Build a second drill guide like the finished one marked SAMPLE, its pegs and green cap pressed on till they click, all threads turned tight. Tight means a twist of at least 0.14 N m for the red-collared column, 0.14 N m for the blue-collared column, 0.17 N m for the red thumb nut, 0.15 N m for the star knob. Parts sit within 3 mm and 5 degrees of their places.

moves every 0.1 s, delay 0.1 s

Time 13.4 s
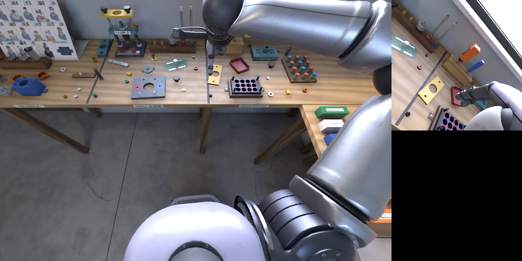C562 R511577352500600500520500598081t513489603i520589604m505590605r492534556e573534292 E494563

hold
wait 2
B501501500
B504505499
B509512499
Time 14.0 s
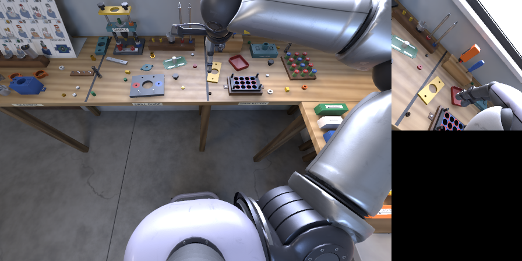C563 R510577352500600500520500598081t513489603i520589604m505590605r492534556e573534293 E494563

B515520498
B521526497
B526532496
B529537496
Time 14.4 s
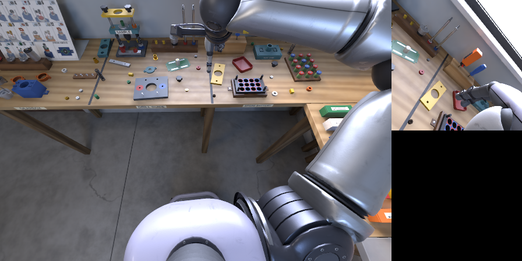C563 R510577352500600500520500598081t513489603i520589604m505590605r492534556e572534293 E494563

B533542495
B536546495
B540550494
R498500501 B542553494
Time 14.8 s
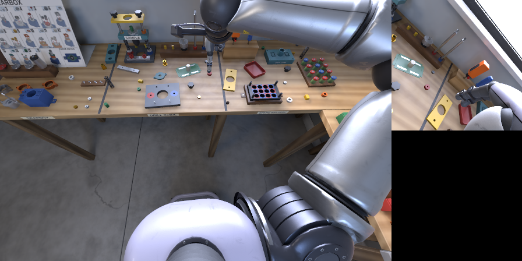C563 R510577352500600500520500598081t513489603i520589604m505590605r492534556e572534293 E494563

B543555494
B544555494
B544556493
B544555493
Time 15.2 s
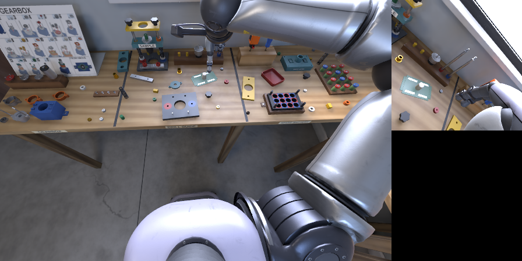C563 R510577352500600500520500598081t513489603i520589604m505590605r492534556e573534293 E494563

B543554494
B541552495
B538549495
B535545495
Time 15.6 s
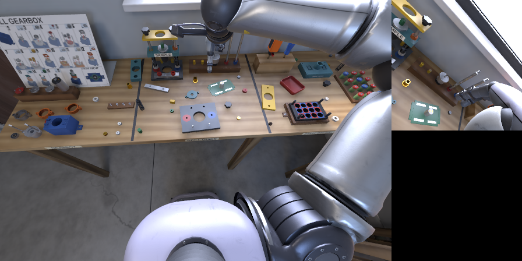C563 R510577352500600500520500598081t513489603i520589604m505590605r492534556e573534292 E494563

B532540495
B528535495
B524530496
B519524497
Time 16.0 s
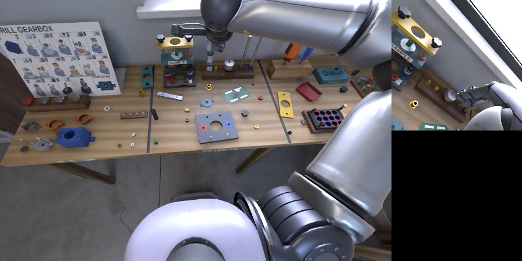C563 R511577352500600500520500598081t513489603i520589604m505590605r492534556e573534292 E494563

B514517498
B508510499
hold
hold
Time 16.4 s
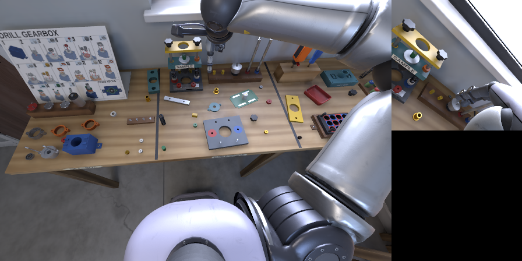C563 R511577352500600500520500598081t513489603i520589604m505590605r492534556e574534292 E494563

hold
hold
hold
hold
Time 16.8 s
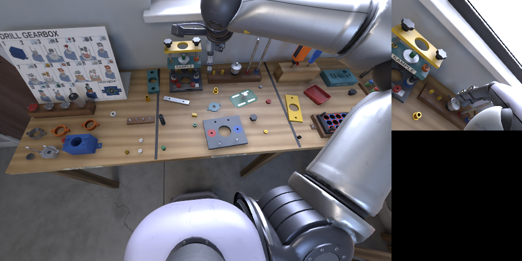C563 R510577352500600500520500598081t513489603i520589604m505590605r492534556e573534293 E494563

hold
hold
R492509502t500505501i500492501m500495500
R483520506t500512501i500485501m500488500
R472535512500501500500m500488500
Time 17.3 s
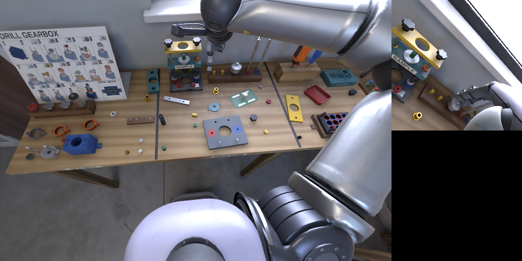C563 R510578353500600500520500598081t513490604i520587605m505589605r492534556e572534293 E494563

R464545516500502500500t500513500i500489500m500488500
R459553519500503500500t500512500i500489500m500488500
R456557519500503500500t500513500i500490500m500488500
R455559519500503500500t500506500i500495500m500495500
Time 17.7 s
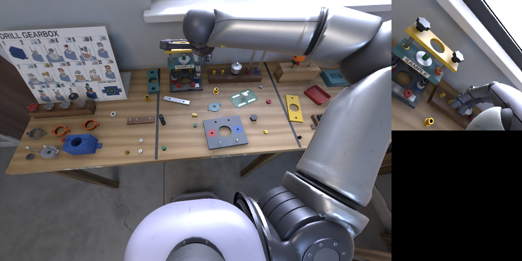C563 R501590357500600500522500598053t513506604i520570605m505573605r492534556e563537300 E494563

R454559519501503500500t500504500i500497500m500495500
R455560519501503500500t500499500i500499500m500499500
R456561519t501515498i500491499m500491498r500500499
R459561518501502500500t500502500i500499500m500498500e450543515
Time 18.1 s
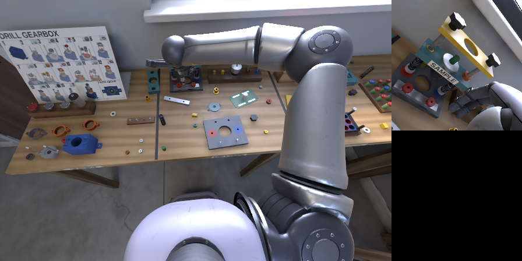C563 R487609364500600499525501597040t513513605i520564605m505566605r492534556e547545309 E494563

R464560515501502500500t501518496i499491498m500490497
R474554511t499495501i500504501m500502501
R484545506r500500501
R492529502i501506501
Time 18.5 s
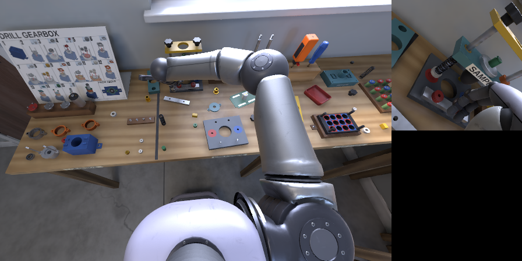C563 R475629369501600500527500596021t513524603i519558605m505558604r492534555e532558313 E494563

hold
R499505499m500501500
hold
hold
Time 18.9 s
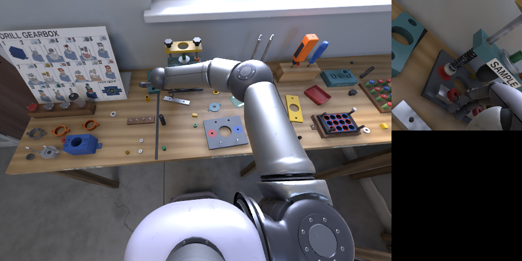C563 R473636370501600500528500596036t512515605i520564606m505563605r492534556e528563313 E494563

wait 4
R501499500
hold
hold
R500499499
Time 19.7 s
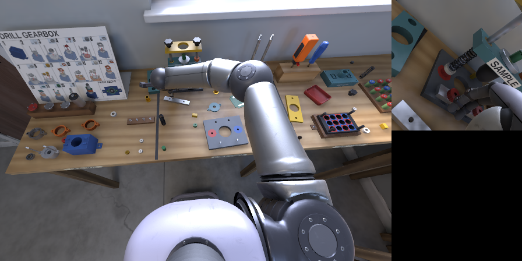C563 R473636370501600500528500596036t512515605i520564606m505564605r492534556e528563313 E494563

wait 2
R501508498
R502518498500499501500
R504529497500497501500
R504534497500496500500
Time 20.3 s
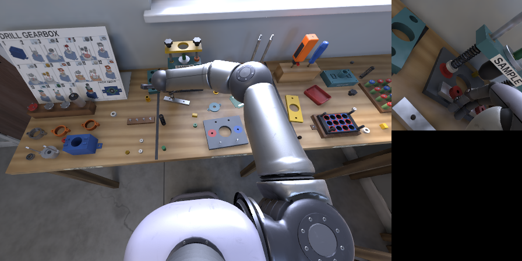C563 R474639370500600500527500596036t512515605i520564606m505564605r492534556e528564313 E494563

R504531498500497500500
R502526498
R500516499
hold
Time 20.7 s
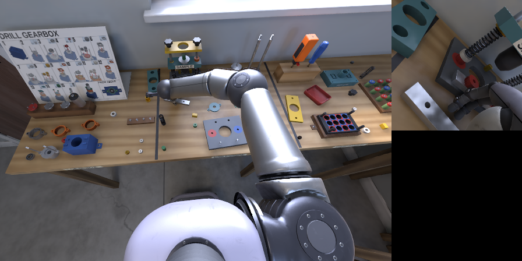C563 R475649369500600500524500597036t512515605i520564606m505564605r492534556e528569313 E494563

hold
hold
R500500499t501506500i500495500m500496500
R500499499i500494500m500495500
